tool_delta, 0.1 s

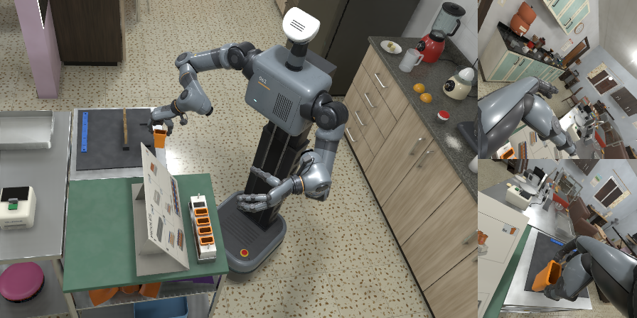R -115 1241 1188, -4 100 0, -99 -4 14, 32, tips 17 11 124, 26 73 125, 6 45 63, -14 43 56. L 196 987 763, -92 16 35, 33 -14 93, 96, tips 17 13 122, 29 -106 123, 6 -107 125, -18 -107 121. Base. Camera 2351, 13 75 65, 99 -17 0

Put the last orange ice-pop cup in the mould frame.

R537461499501501496485t501514499i499488498m500500500r500500500 L500499500500500500500 B500500500
